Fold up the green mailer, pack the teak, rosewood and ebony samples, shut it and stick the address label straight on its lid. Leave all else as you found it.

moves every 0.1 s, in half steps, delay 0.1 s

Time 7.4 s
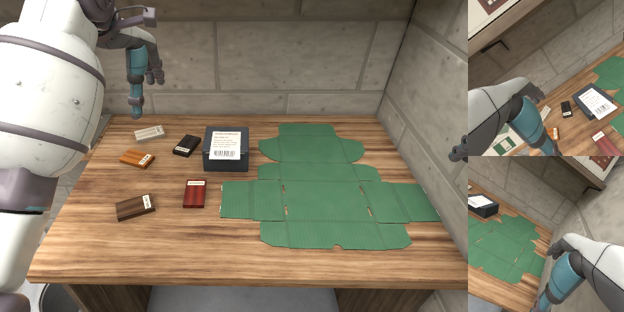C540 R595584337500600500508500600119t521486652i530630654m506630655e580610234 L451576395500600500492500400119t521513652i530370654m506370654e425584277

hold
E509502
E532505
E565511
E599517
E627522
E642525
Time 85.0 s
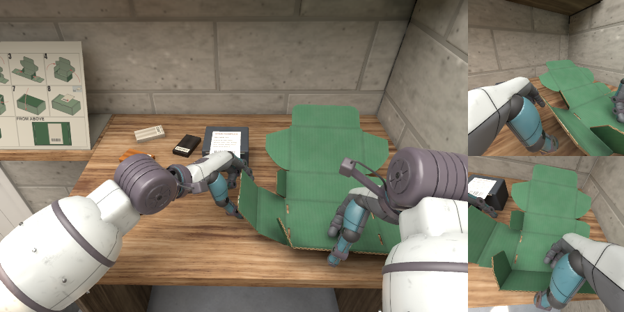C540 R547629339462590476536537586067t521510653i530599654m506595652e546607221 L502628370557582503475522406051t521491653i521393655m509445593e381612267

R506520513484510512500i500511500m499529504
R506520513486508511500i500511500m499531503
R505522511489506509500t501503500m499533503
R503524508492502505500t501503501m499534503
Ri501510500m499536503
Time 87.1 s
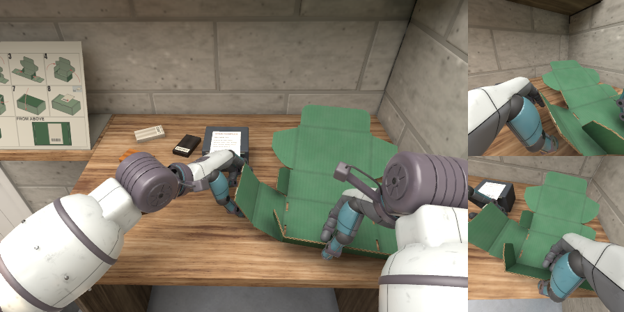C540 R542627336463590479532534588035t522532652i530587654m506588653e545609217 L502628371557582503474522406051t521491653i521393655m509445593e381612267

R493504471503498498500t500492501i500504501m500504501
R495506482508494495500i500501501
R497508488512492492500t500493500i500504500m500506501
R496506490512494492500t500499500i500501500m500503501
R497506488512494492500t500498500i500504500m500504500
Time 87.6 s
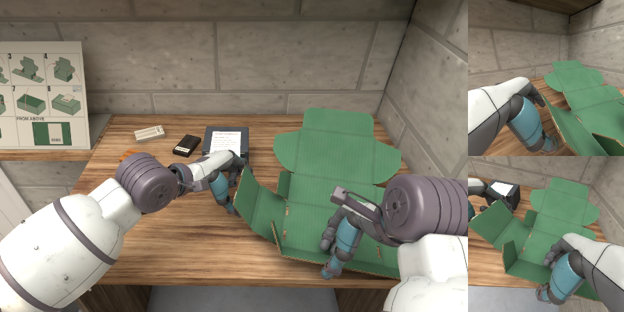C540 R541628330468594485530525592054t521520653i530593655m506595655e544611206 L502628371557582503474522406051t521491653i521393655m509445593e381612267

R497506488513494491500t500501500i500502500m500501500
R497506488515494493500t500497500i500505500m500503499e490506462
R498504489515494493500t500499500i500501500m500500499e489506464
R499504491512494492500t500496500i500504500m500503500
R500504493510494494500t500499500i500501500m500501500
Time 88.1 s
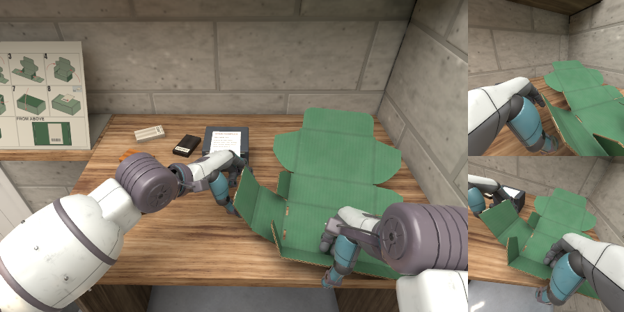C540 R541629328476597495526511596058t521519653i530597655m506598654e543612197 L502628371557582503474522406051t521491653i521393655m509445593e381612267

R502504496t500496500i500504500m500504500
R506504501503500498500t500499500i500501500m500501500
R506502506t500496500i500504500m500503500
R506502506502500499500t500499500i500501500m500501500
R506500506503500501500t500496500i500504500m500504500
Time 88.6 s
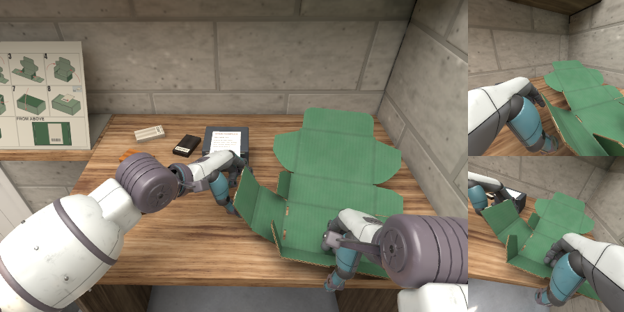C540 R542630328478598498525507597066t521515653i530601655m506601654e543612195 L502628371557582503475522406051t521491653i521393655m509445593e381612267

R505502504t500499500i500501500m500501500
R505502504502500499500t500496500i500504500m500504500
R506500506t501499500i500501500m500501500
R508500505502500499500t501495500i500504500m500504500
R508502505t500498500i500501500m500501500
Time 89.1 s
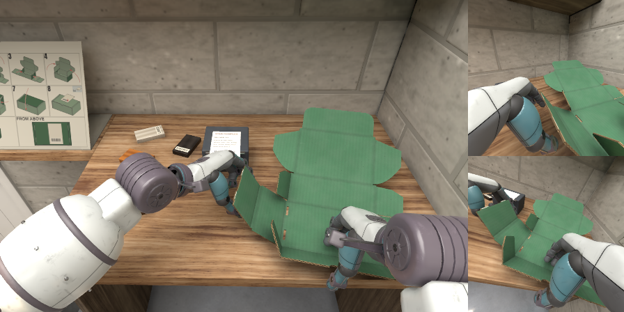C540 R544629330479598500525506597073t521512653i530605655m506605654e544611196 L502628371557582503475522406051t521491653i521393655m509445593e381612267

R505502504502502499500t500495500i500504500m500504500
R505500504t500498500i500501500m500501500
R505502504t500496500i500504500m500505500
R506506506497500502500t500493500i500507500m500507500
R505514508485500507500t500490500i500510500m500510500
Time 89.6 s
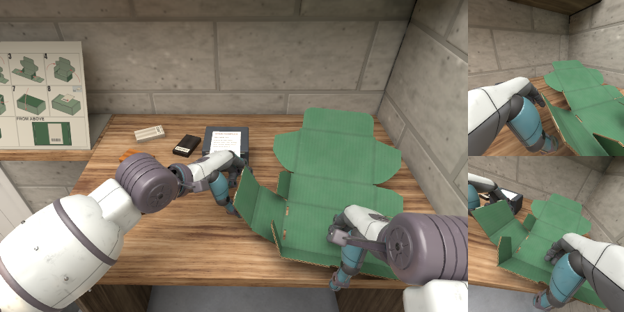C540 R545630331478598500526506596085t521505654i530611655m506611654e544611197 L502628371557582503475522406051t521491653i521393655m509445593e381612267

R505520511474502512500t500489500i500511500m500510500
R503522508478502510500t500492500m500512501
R499524503486500504500i499504500m499513501
Rm499515502
Rm498517502
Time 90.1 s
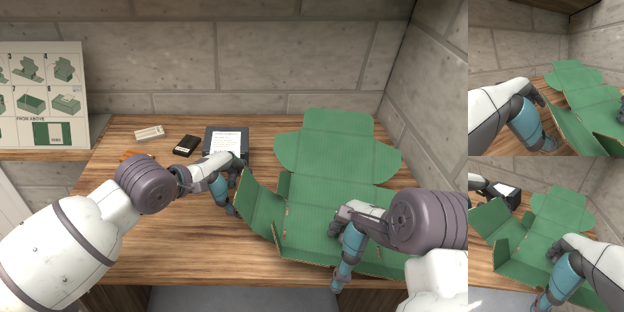C540 R546630332475596491526516595103t521494653i530622655m507611652e546610204 L502628370557582503475522406051t521491653i521393655m509445593e381612267

R499524498492500505500t500502500i500497500
R498524501490506506500m497518502
R497524507490512506500t500500499i500501500m498513503
R496524509488514508500t500502500i500499500m499508503
R495526510488514508500i500499500m499503502
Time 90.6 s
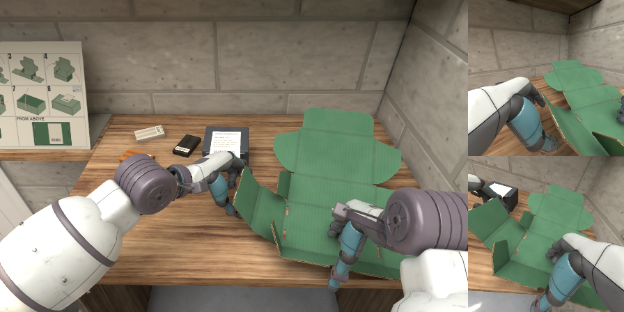C540 R545630333474596492533517593100t521495653i530621655m507610652e544611205 L502628370557582503475522406051t521491653i521393655m509445593e381612267

R495526510488516508500t500510502i500493501m499501502
R494526509488516508500t500517502i500489501m499498502
R493524507488516508500t501523501i500485501m499497502
R493524507488516508500t502526500i500483501m499494502
R491524508487516506500
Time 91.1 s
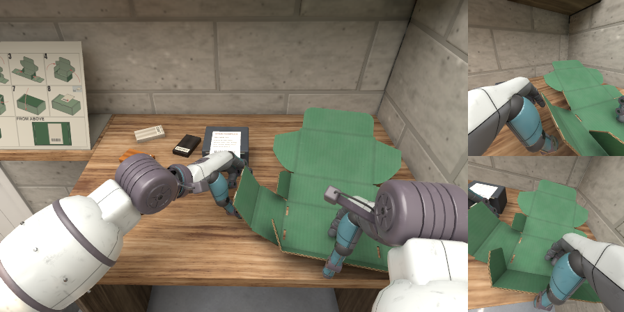C540 R545630336470595493545521587073t517511654i530604656m507604652e541612209 L502628370557582503474522406051t521491653i521393655m509445593e381612267

R491524508489514505500t505520498i500491499m499490501
R492524505488512508500t503514497i500490498m499487501
R492522503489508509500t502514496i500487497m500483501
R494520502488506508500t501504499i500493499m500493502
R498516504488506508500t501496501i500499500m500502503
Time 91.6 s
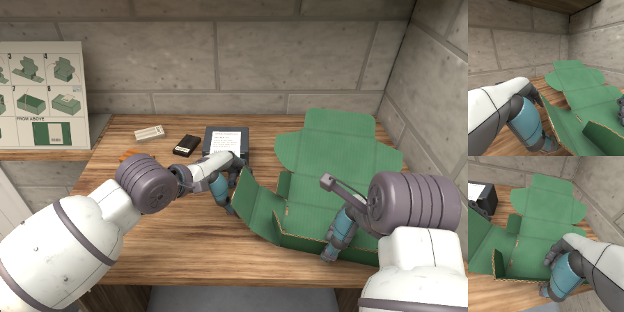C540 R544631338466594491551527582031t521534651i530587654m506583651e538612213 L502628371557582503475522406051t521491653i521393655m509445593e381613267

R500512507488506510500t501486502i500509501m499514503
R500510507487506513500t501493501i500504501m499509503
R502510511485508514500t502493501i500509501m499514504
R504512510484508512500t502499500i500506501
R504512510486508511500t502496500i500510501m500518504
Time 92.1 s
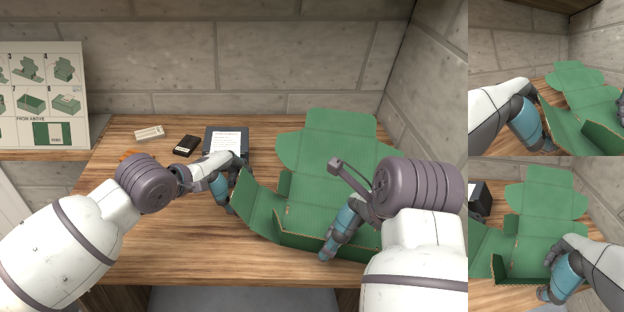C540 R544630339458589485553538576047t520520653i530590654m506585651e538611221 L502627371557582504475522406051t521491653i521393655m509445593e381612267

R505512508487510513500t502501500i500508501m500517505 Li500500499
R505512508487512513500t503499500i500512501m500522505
R505514508487510513500t502496500i500515500m499526504
Rt502494500i500516500m499529503
R501520502494502506500t502495500i500515500m499530503
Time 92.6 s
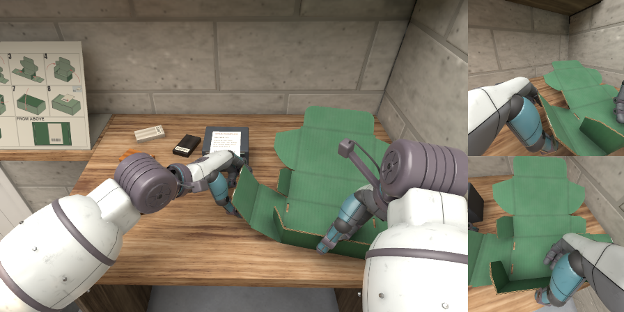C540 R545628341450584482555548568061t522514653i530599654m506593653e537610227 L502627370557582503475522406051t521491653i521393654m509445593e381612267

Ri500513500m499529502
Rt501499500m499529502
Rt501501500m498528502
Rm498527502
Rt500504500i500502500m499509502
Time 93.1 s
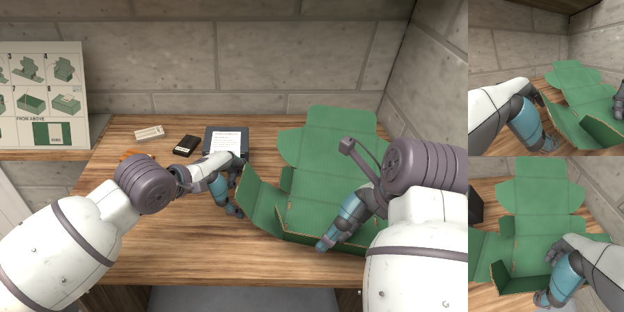C540 R545627341450585483556547568070t522511653i530604655m506599653e537610227 L502628370557582503475522406051t521491653i521393654m509445593e381612267

Rt500508500i500497500m499502502 L504502507
Rt500512500i500494500m499499501 L515502519498502501500e501490523
Rt500510500 L525504532498506501500t500498500i500503500e507482541
Ri500497500m499501502 L528504529500508500500t500497500i500505500
Rm499502502 L527506516499508503500t500493500i500509500m500500497
Rt500503500 L529504505498508504500t500499500i500502497m500500501
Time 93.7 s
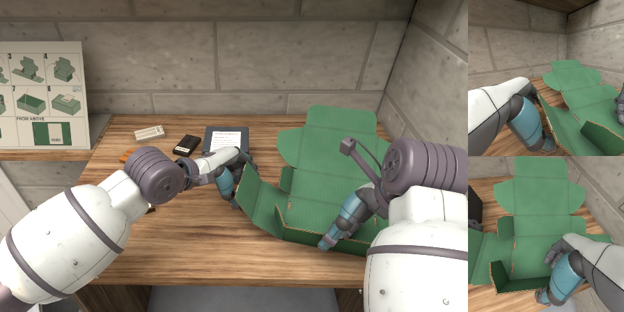C540 R546628342450585483556547569057t522518653i530598654m507593652e537610227 L506629375557582501471521407047t522489653i521397654m509445593e383609275

Rt500502500i500501500 L531500504495506503500t500498498i500499500m500500501
Rt500501500i500502500m499504502 L534502505484496501500t500497500i500501500m500501500e526488526
Rt500501500 L537502505474486500500t499494500i501505501m500500496e530484533
Rt500501500 L535500506469484500500t500497500i500504499m500500497e527478539
Rm499505503 L533498507469484500500t501502501i500497501m500500501e525474543
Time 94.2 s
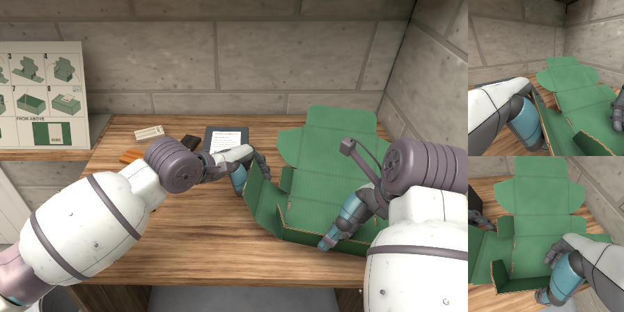C540 R545628342450585483556547569058t521517653i530598654m507592652e537610227 L514629375556582491473508404038t521483653i522402653m509446590e390605283

L526498507474488500500t501507500i500492501m500500503e519476540
Rt500501500 L519502507481494500500i500493501m500500503e511478536
L514504508484498501500t500508500i500493500e506480532
L514502510484498501500t501504500i500499500e508478531
Ri500503500 L514502508484496501500t501506500i500497500e513482525
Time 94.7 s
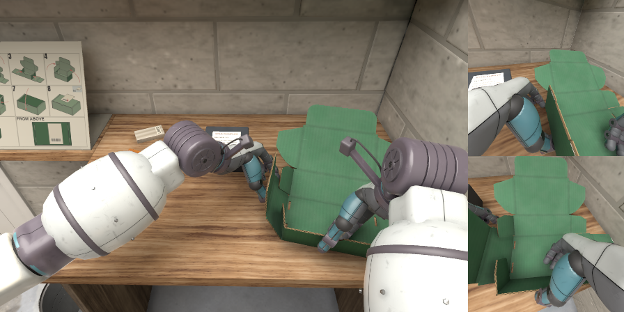C540 R545628342450585483556547569059t521516653i530597654m507592652e537610227 L519628376557579480480490403050t521490653i522394654m509446593e393600290

L514502508484498501500t502502500i500501500
L515504505485500498500t503504500i500497500
L514504508488504496500t503501500i500499500
L513508506490510492500t504504500i500496500
L515508505491514489500t504501501i500499500
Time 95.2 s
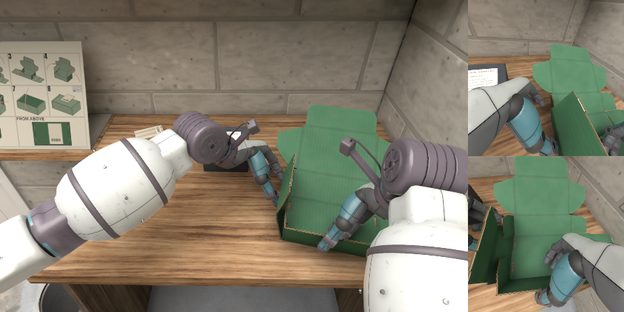C540 R545628342450585483556547569059t521516653i530598654m507591652e537610227 L523629377559575469478477405057t519496653i522392654m509446593e397596296

L515510502491518487500t504504501i500496500
L517508501492520484500t504501501i500499500
L515504498493520481500t504504500i500496500
L512498497494518480500
L508492495498512482500t504504500i500497500
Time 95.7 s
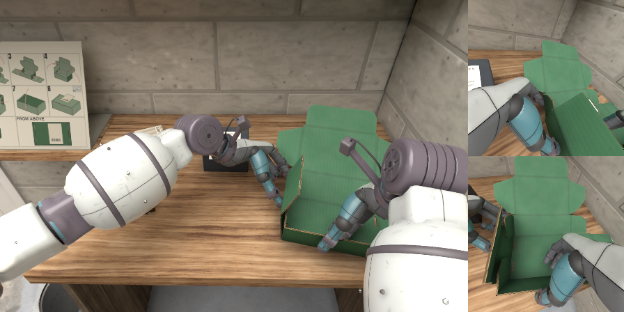C540 R545628342450585483556547569059t521515653i530598654m507591652e537610227 L527629376561564453458475412062t521499653i521387654m509446593e400594298

L506486494498508485500t501501500i500501500
L506478487489506490500t500498500i501503500
L505470482480506494500t500491501i502510501m500500498
L508468479478506500500t501482501i503520502m500501496
L509472477483508506500t502474500i505530501
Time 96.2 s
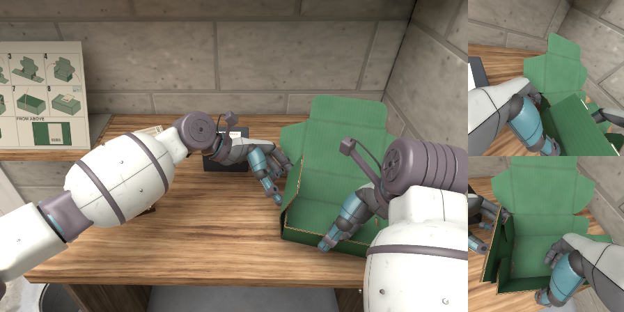C540 R546628342450585483556547568059t521515653i530598654m506591652e537610227 L527624374564553444451472418060t520496654i519385654m509446592e400593299

L511482481490508506500t502478499m500500496
R495520496 Lt502484498i503521498m500500496
L506500494t504492498i501511495m500500496
Lt504498499i500505496m500500496
L505500497498500501500t504504500i500500497m500500496
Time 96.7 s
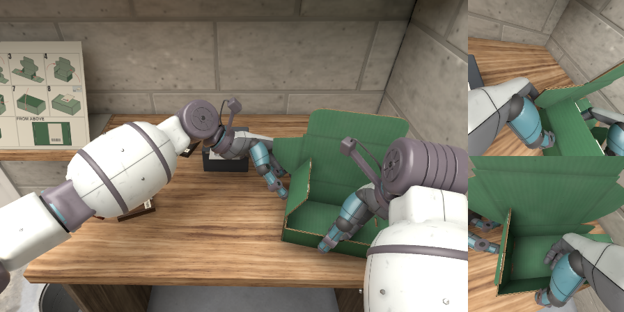C540 R546628342450585482556547568058t520515653i530597654m506590652e537610227 L527621371560551439449465421034t517480653i522404654m509446586e401592301

R496520505496504505500t501502500m500508502 Li500499500
R497522514498506504500i500503501 Lt505505501i500499499m500499498
R497520521496504505500t501501500i500505501m500512503 Lt505506501i500499499m500499501
R496518524494500509500m500513503 Lm500500503
R498518520i500508500m500516503 Lt504503500i500500499m500500504
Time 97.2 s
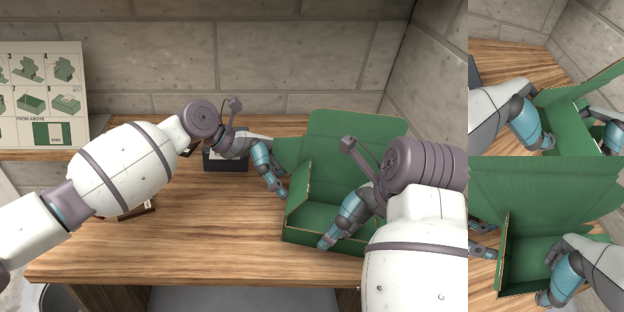C540 R546628344449584483557549566058t519513653i530595654m506589652e537609230 L528620370560551438449465422042t518484653i521400651m509445582e402591301

Rt503503501i500509501m500518504 Lm500500504
Rt504503501i500510501m500520504 Lt503502500m500500504
Ri501510501m500522504 Li500501500m500500504
Rt504504500i501511500m500524503 L504506500
Rt504503500i501511500m500525503 Lm500500502
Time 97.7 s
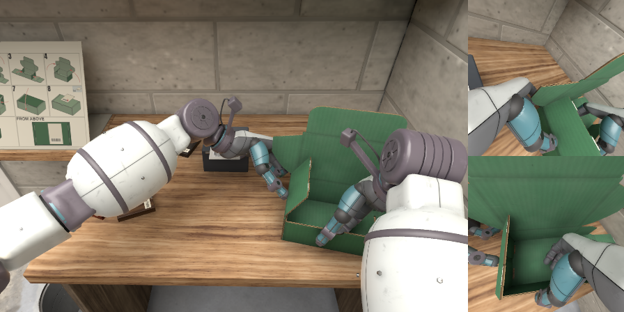C540 R545628345447583482556550566060t520514654i529597654m506591652e537608232 L528620370560551438449465422045t521487653i521397650m509446589e402592301

Ri501511500m500527503 Lt502501500
Rt504502500i501511501m500528504 L504504507496512505500t502503500i500500501m500500501
Ri501511501m500530504 L506502513491522508500t501501500i501500503m500500502
Rm500531503 L508500512488512508500t501504501i500496504m500500502
Ri501510500m500531502 L505502504488494508500t500499500i501500503m500500502
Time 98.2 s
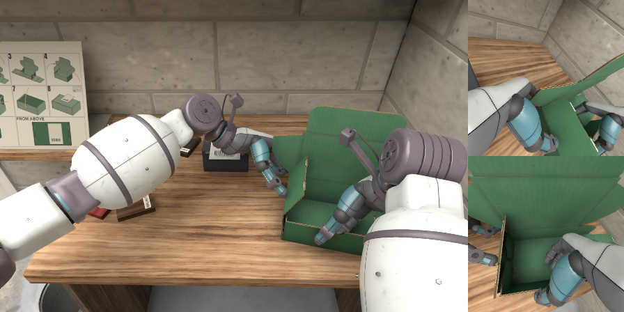C540 R545627345448583482557549566062t523516653i530601655m506595653e537608232 L528619371553550431443461428049t522489653i521395653m509446591e407586306

Rt501502500m499532502 L501504497488482508500t501503500i500498502
Rm499533502 L501500494489478505500t500501500i500502501
Ri500509499m499533501 L506504494494474506500t500505500i500500501
Rt500500499i500508499m499534501 L509506492503468508500t500505500i500501500
Ri500507499m499535501 L511508491510468508500t500509500i500496500
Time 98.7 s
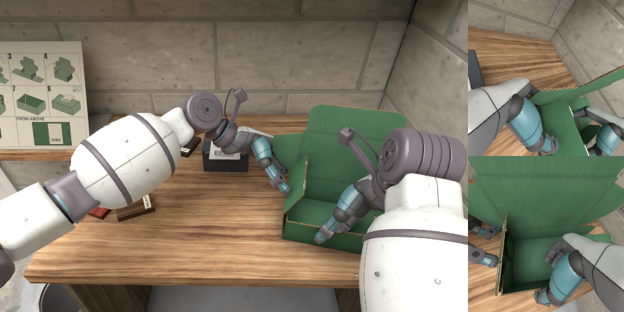C540 R545627345448584483557549566063t523516653i530603655m506596653e537608231 L528618370561547436456454423054t521492653i521389655m509446593e403590303

Rm499536501 L511510488513470506500t501507500i500498500e470532467
R498528504497508502500t500497500i499508500m499540500 L511512488518470505500i500498500e475530464
R494528506496518498500t500499500i499505500m499539500 L512510490520472506500i500499500
R490528506497522495500t500495501i499509500m499543499 L513508491517482504500t500492501i500504501m500500499
R490530506497524495500t501498501i500505500m500539499 Lt499484501i500511501m500500496
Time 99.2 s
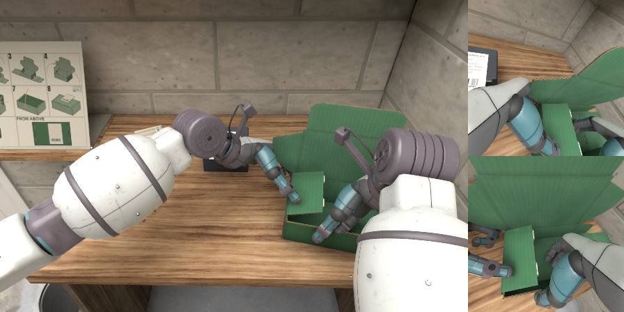C540 R544627346450586487564547561069t521514653i530606654m506600654e534609231 L530619368573558462481464409067t523503653i521385655m509446593e396598293

R490528506498524494500t501495501i500507500m500541498 Lt499477501i501518501
R490526506500522493500t502498500e485510488 Lt499477500i502520500m500500496
R492514505503512486500i500505500e501506483 Lt499485500i502515500m500500496
R493500504508504479500t502503500i500499500m500512502e507506477 Lt498494499i501511499m500500496
R496492500513502475500t502507500i500493500m500496501 Lt497501499i500506499m500500496
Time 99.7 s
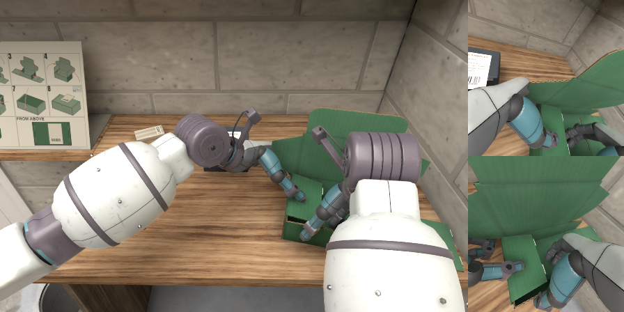C540 R542627347459591497579537549083t520508653i530612654m506611653e532611228 L531620368573558465483465408043t525483654i522394656m509446587e397599293

R495490496515508476500t502513500i500488500m500482500 Lt497504500i500502500m500500496
R494484494520514475500t502518500i500488500m500482499 Lt497505500i500499500m500500496
R493486493522516474500t501496500i500504500m500501500 L500504496t497499499i500504500m500499498
R494490494522512474500t502489500i500509500m500507500 L500508496501500502500t497499499i500504500m500500501
R495492496524504478500t502494500i500502500m500501500 Li500503500m500500503
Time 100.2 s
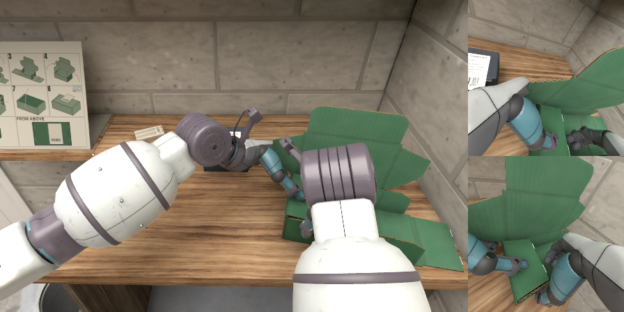C540 R541623347485598515589507545072t519513653i530604655m506605654e530615218 L531619368573558465483466408046t524486653i521395655m509445581e397599293

R493494497527494478500t504496500i501500500m500499500 Lt498500500m500500505
R495496496528486480500t504496500i500503500m500502500e520502430 Lm500500505
R493494497529482482500t504494500i500507500m500506500 Lt498500500i500502500m500500504
R494494499530482481500t504498500i500502500m500502500 Lm500500503
R494496499530482481500t504498500i500503500m500503500 Lm500500502
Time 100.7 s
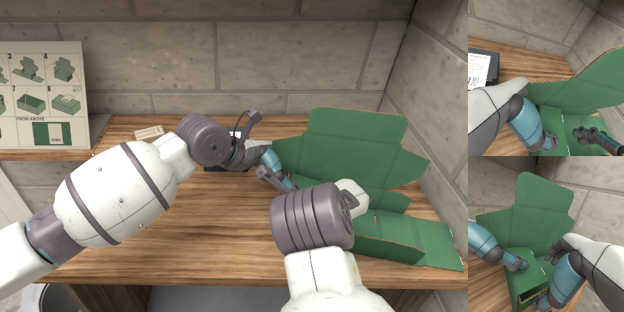C540 R541620347500593538583479551089t520501653i530611655m506610654e534615202 L532619368573559465483466408046t524487653i521394655m509446588e396598293

R494498499529482482500t504499500m500503500 Lm500500502
R497500499520488490500 Lt498501500
Rt503501501
Rt502503501 Lm500500501
R500504500502500499500
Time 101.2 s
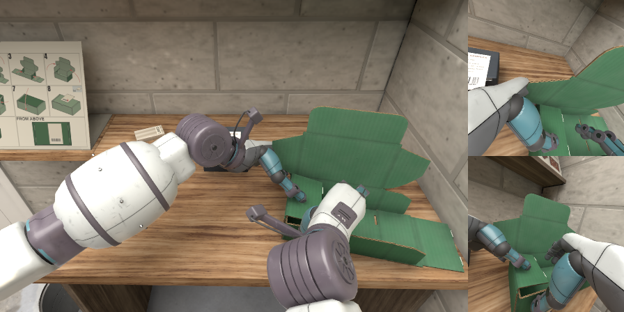C540 R540618348504585552575463555094t522498653i530613655m505613654e536614193 L531620368573559465483466408047t524487653i521394655m509446590e396598293

Rt502505501
Rt502505501 Li500502500
R501504502500500500500t501502500i500499500m500498500
R498504504502490499500t500504500m500499500e529490493 Lm500500501
R495502508502476496500t500510501i500495500m500497500
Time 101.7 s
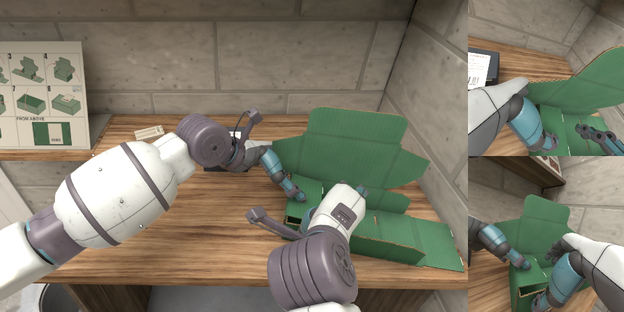C540 R540618348504585553574462556092t522500653i530612655m505612654e538614192 L531620368573559465483466408047t524487653i521394655m509446591e397599293

R495502508504470495500t501518501i500489500m500495500
R496502509506468494500t501522501i500488501m500494500
R497502507504470495500t501523500i500489500m500494500
R497502507501472497500t500512500i500497500m500498500 L499504498500500500500
R500502507494482502500t500512498i500495499m500493499 L495504503492508495500t497503500i501500500
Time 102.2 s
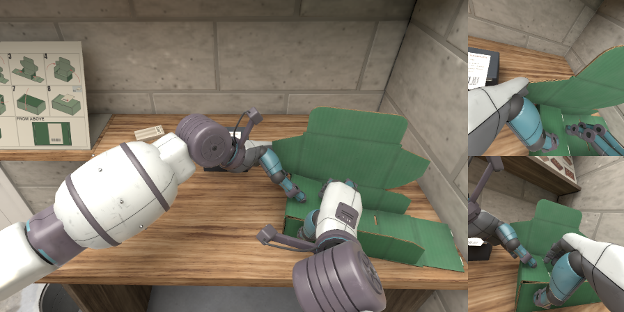C540 R537619349494584554555458572067t522514654i530598655m506605654e556605189 L531620368573559465483466408047t524487653i521394655m509446592e397599293

R503504508485492507500t500507499i500499500m500494500 L491506508484518489500t497507500i500496500m500500501
R501506509480496510500t499502499i500501500m500497500 L489506512481526486500t497510500i500494500
R503508508478494510500t499498500 L489506512484530486500t498509500i500495500
R502510506473492510500t499501500i500499500m500500501 L489504512491534489500t500505500i500498500
R502508506473490510500t500506500i500496500m500498500 L491504513497536492500t501500500i500502500
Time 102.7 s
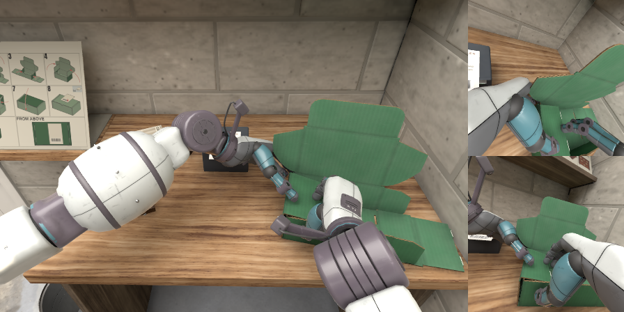C540 R537621350484590541551472581065t521513653i530598655m506601654e566599197 L529620370569546444462458418062t521498653i521384654m509446593e398593300

R500506504481492507500t501509500i500494500 L495504510503532493500t500498500
Rt501509499 L497506507508526495500t500499500i500502501
Rt501510499i500495499m500498500 L498508501514516496500t500497500
L502506499517510496500t500496500i500508501
Rt500505500i500498500 L502508496519506497500t500487501i501517501m500500497
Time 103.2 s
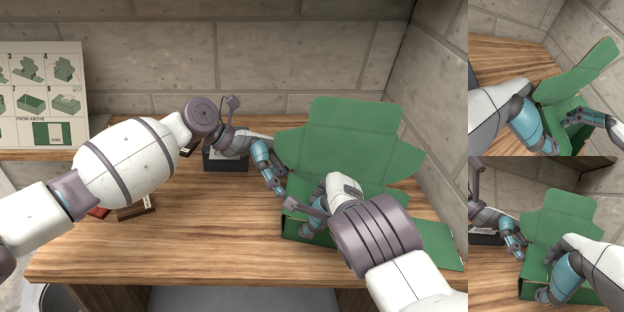C540 R536621350479593531548483586057t522518653i530593654m506598654e569596201 L528621371557547433442466426061t522496653i521384655m509446593e403589304

Rt500503500 L503510498521504496500t500494501i501511501m500501496
Rt500502500i500501500m500501500 L504512495523500495500t500498500i501506500m500500496
Rt500502500 L505512492526494493500t500499500i500504500
Rt500502500i500502500 L504508491517492494500
Rt500502500 L503504493508496497500t500496500i500505500
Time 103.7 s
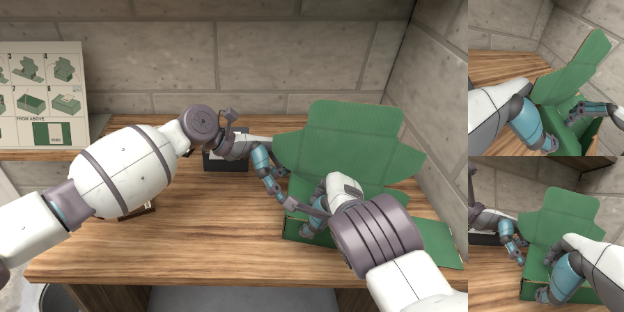C540 R536621350479593530548483586058t521517653i530593654m506598654e569596201 L528623371560557444441484421051t521490654i521393655m509446588e399593299

Lt501496500i501506500
Lt500495500i501507500m500500499
R499502503498500501500t501502500 Lt500493500i501508500
R499504506489496505500i500501500e517482523 Lt501491499i501510500m500500498
R498508508477490508500 L502502496499498498500t501490499i501511500
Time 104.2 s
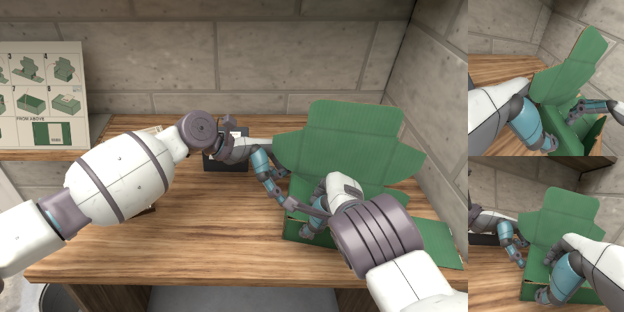C540 R536622350479593530548484586060t521516653i530594654m506598654e571595203 L529623371560558445441485420048t520488654i521395655m509446587e399593299

R500508512470484512500 Lt501489499i501512499m500500498
R500514512468482513500 Lt502489499i501513499m500500497
R500510512471482514500 Lt503491500i501510499m500500496
R499510510472480516500t501503500 Lt503495500i501506499m500500496
R496508509473476513500i500501500m500501500 Lt503497500i500504500
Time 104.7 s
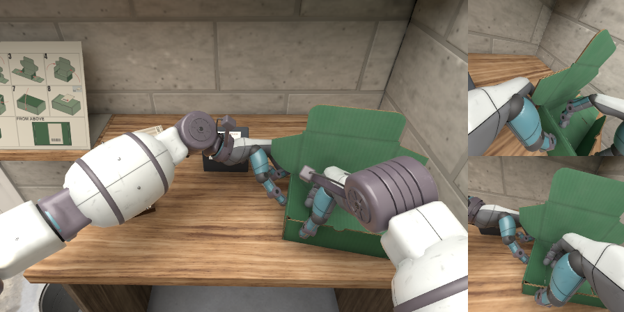C540 R536624352467594502536510593061t521515653i530594654m506598654e577587216 L529624371561557445441485420042t519485653i522399654m509445583e399593299

R495508510475474509500t501502500i500503500 Lt503499500i500502500m500499499
R493508512475472506500t500501500i500506500m500503500 Lt503500500i500501500m500500501
R493508512479470504500m500502500 Lt503500500i500501500m500500503
R490506511483468504500t500500499i500508500m500504500 Lt502501500m500501505
R488508510485468502500m500502500 Li500501500m500500505
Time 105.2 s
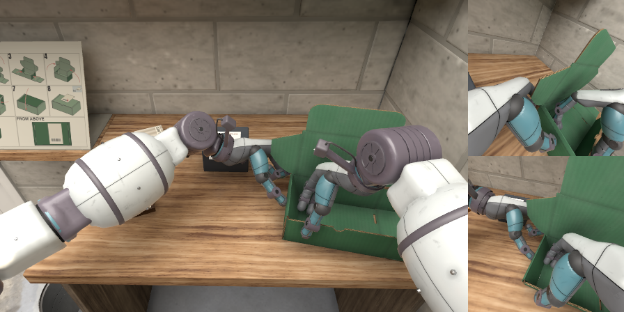C540 R534626353464590475512531594067t521512653i529598654m506601654e577582231 L528624371561557445441486420044t519486653i521398654m509445583e399593299

R489510509481476503500t500500499i502510500m500504500 Li501500500m500500504
R492512510473486503500t500501500i502510500m500503500 Lt502501501m500500503
R495510508478494502500i503509501 L503500498500498500500m500500503
Li500501500
R496506500t500505501m500503501 Lt503501500m500500502
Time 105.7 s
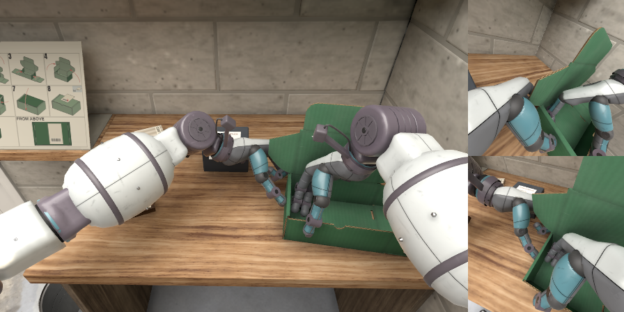C540 R533627354467584457500545589077t522507653i529606655m506603654e574579241 L528624371561557446442486420046t518487653i521396654m509446589e399593299

Rt500506501m500504501
R496506500498498501500t500504501m500502501
R494514499510496501500t500502500i501498500
R495522496523496502500t500501500i501497500m499500501 L505500497498500501500m500500501
R496528493530496502500t500501500i501497500 L504498500495502503500t503501500i500501500
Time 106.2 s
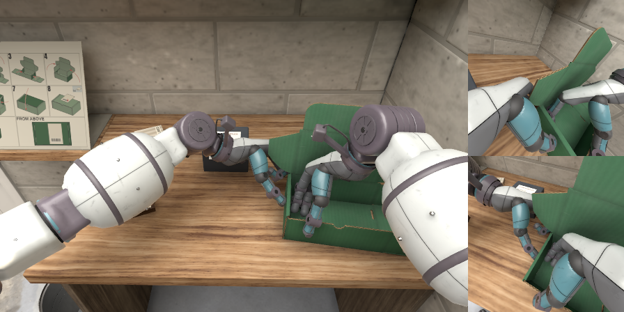C540 R533628354468587462499540592076t522506653i529605655m506600653e575581237 L528624371561557446442486420046t519487653i521395654m509446591e399593299

R496532490534498502500t499506500i501500500m500501501 L502496503492504503500i500500501m500500501
R496536490534498502500t499516500i501496499m500500501 L500494507490504504500t502505501i500497501m500500501
R496540490532496501500t500526499i501490499m499499501 L498494508489504505500t502501500i501501500m500500501
R496536493518496503500t500524499i501490499m499500502 L499492510483502504500t501504500i501498500m500500501
Rt500520498i501489499m499497502 L499494510478498502500i501498500
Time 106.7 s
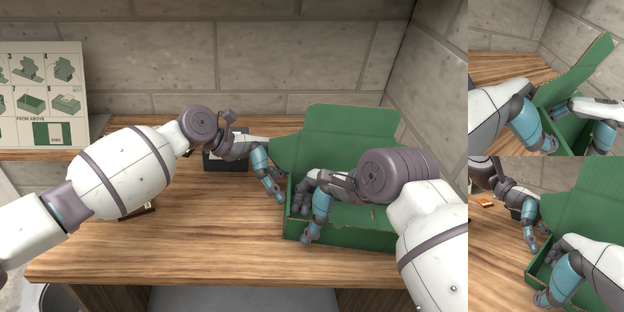C540 R533631353469595490498509600058t523516653i529596654m507593651e576586220 L528622371558555439440478423051t521490653i521393654m509446592e402590302

Rt499511499i501498500m499498503 L501496509471490502500t500506500i501494500
Rt498507499i501503500m499499503 L502496506468484502500t500506500i500494500
Rt498505500i501506501m499501503 L502496503472478501500
Rt498503500i501507501 L504496500482472502500t500501500i500501500
Rt498503500i500507501m499503504 L508498495495466503500t500499500i500502500e465532470
